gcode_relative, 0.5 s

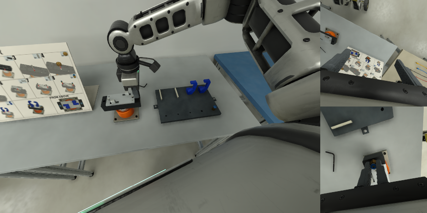R 424 -56 130, 0 0 -100, -96 28 0, 13. L 324 393 494, 0 0 -100, 0 100 0, 110. Base. Head -23 54. Camera 107 -28 458, 54 -23 -81, -39 -92 0

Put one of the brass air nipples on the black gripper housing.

T1 G91 G1 X0.2 Y0.7 Z-0.4 A0.1 B0.1 C-64.1 S0.4
